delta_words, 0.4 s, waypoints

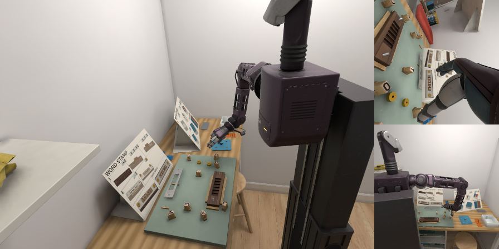R 84 664 1038, -56 82 14, -61 -29 -74, 81, tips 13 -11 103, 20 89 104, 5 90 105, -9 34 55, -18 32 50. Base. Camera 835, -5 45 89, 99 11 0

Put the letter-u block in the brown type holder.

R right 34 down 11 away 35 tipaway 4 cw 4 tipright 7t500500500r500500500l500500500 B500500500
